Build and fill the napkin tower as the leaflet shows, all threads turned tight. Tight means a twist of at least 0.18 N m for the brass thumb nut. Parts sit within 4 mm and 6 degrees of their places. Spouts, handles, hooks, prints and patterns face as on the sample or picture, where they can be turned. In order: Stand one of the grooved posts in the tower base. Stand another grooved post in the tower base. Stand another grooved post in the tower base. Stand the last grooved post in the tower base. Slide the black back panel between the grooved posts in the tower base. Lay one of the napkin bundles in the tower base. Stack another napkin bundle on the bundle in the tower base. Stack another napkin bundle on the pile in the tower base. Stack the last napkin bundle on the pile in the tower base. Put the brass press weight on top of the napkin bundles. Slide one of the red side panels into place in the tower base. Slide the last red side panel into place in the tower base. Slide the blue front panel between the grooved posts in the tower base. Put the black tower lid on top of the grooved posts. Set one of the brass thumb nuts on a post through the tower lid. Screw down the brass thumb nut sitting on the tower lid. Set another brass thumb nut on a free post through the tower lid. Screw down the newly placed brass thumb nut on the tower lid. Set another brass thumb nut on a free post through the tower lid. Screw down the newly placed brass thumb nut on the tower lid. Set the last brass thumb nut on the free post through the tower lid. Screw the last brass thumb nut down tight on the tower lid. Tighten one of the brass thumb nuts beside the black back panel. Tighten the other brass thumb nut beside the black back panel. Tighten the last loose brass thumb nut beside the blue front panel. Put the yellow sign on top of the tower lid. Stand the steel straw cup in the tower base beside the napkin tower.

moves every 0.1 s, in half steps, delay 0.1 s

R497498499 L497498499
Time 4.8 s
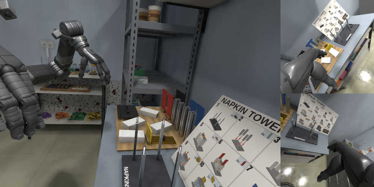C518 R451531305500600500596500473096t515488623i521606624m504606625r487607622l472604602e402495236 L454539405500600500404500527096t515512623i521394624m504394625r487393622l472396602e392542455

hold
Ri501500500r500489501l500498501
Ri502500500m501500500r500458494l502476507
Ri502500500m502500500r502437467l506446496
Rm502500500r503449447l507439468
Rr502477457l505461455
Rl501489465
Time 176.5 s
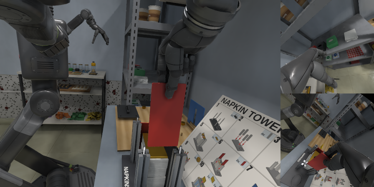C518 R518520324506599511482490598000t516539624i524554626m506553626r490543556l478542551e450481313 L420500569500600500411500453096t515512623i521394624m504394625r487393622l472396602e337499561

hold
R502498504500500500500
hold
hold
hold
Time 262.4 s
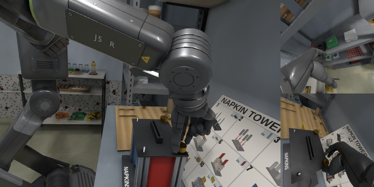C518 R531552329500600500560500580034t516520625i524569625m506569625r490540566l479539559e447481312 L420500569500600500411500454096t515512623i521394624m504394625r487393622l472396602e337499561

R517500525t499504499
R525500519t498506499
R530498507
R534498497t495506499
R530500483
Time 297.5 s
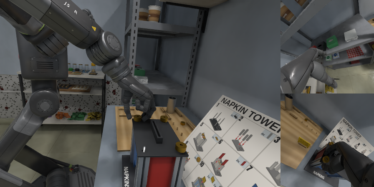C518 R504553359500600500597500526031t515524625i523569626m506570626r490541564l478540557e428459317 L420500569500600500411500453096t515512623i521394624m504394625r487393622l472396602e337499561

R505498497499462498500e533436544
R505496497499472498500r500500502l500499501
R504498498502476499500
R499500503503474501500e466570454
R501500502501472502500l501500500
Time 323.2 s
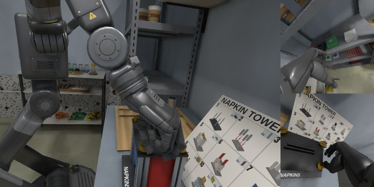C518 R514552318501600500597499477022t509533622i523569625m506570626r490540566l479539559e448441337 L420500569500600500411500454096t515512623i521394624m504394625r487393622l472396602e337499561

R489502528t503488502
R502500530t506492502e519490524
R513498527t508496501
R520500517t506501501
R524500508t505504500
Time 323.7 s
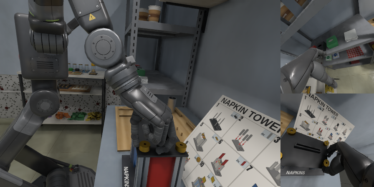C518 R514552324500600500597500477037t513517625i523569625m506570626r490540566l479539559e452439343 L420500570500600500411500454096t515512623i521394624m504394625r487393622l472396602e337499561

R525500497t503505500
R523500488t502507499
R517500480t499507499
R510500475t497508499
R500500473t494507499
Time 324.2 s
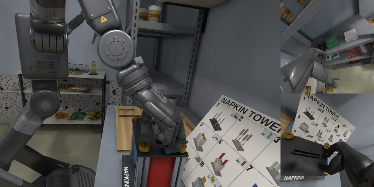C518 R519552323500600500597500477033t522521625i523569625m506570626r490540566l479539559e452441340 L420500570500600500411500453096t515512623i521394624m504394625r487393622l472396602e337499561

R490500471t492505499
R479502479t490500500
R471504487t490495500
R470504502t491491501
R472504512t494487502
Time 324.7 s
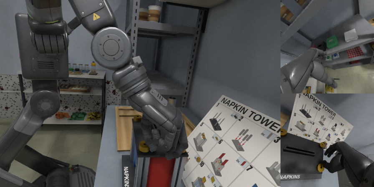C518 R516552318501600500597499477018t514536622i523569625m506570626r490540566l479539559e447442336 L420500569500600500411500454096t515512623i521394624m504394625r487393622l472396602e337499561

R480502523t498485503
R489502528t502486503
R502500530t506490502
R512500528t508496501
R520500517t506500500
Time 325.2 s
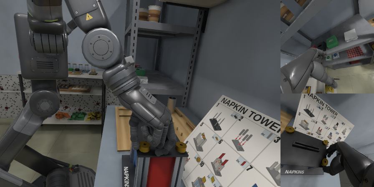C518 R513552323500600500597500477037t511517625i523569625m506570626r490540566l479539559e452439342 L420500569500600500411500454096t515512623i521394624m504394625r487393622l472396602e337499561

R524500508t504503500
R525500497t502506500
R523498488t500508499
R517500480t498508499
R510500475t496509499
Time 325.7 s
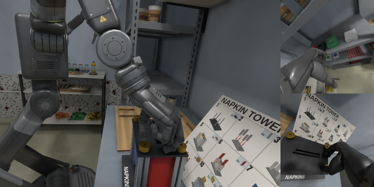C518 R517552325500600500597500477036t519518625i523569625m506570626r490540566l479539559e454440342 L420500570500600500411500453096t515512623i521394624m504394625r487393622l472396602e337499561

R499500471t494509499
R490500471t491506499
R480502477t490500499
R473504486t491496500
R471504501t493492501
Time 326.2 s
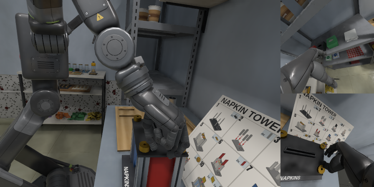C518 R517552319501600500597499477020t515534622i523569625m506570626r490540566l479539559e448442336 L420500569500600500411500454096t515512623i521394624m504394625r487393622l472396602e337499561

R473502513t496489502
R482502522t500487502
R489502528t503488502
R496500533t506491502
R500498531t508496502
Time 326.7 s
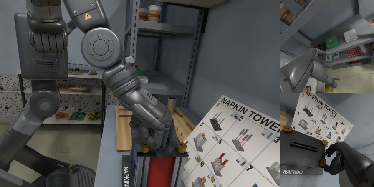C518 R512552322500600500597500477034t508521624i523569625m506570626r490540566l479539559e450439341 L420500569500600500411500454096t515512623i521394624m504394625r487393622l472396602e337499561

R491500513t506500501
R483500493t503504500
R485500487t501505499
hold
hold
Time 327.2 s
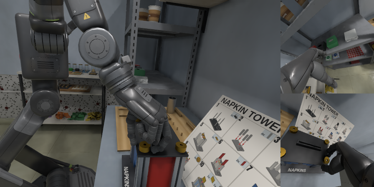C518 R509552323500600500597500477032t515522625i523569625m506570626r490540566l479539559e449438342 L420500569500600500411500454096t515512623i521394624m504394625r487393622l472396602e337499561

Rt500501500
hold
R504500498
R506498490
R513498494
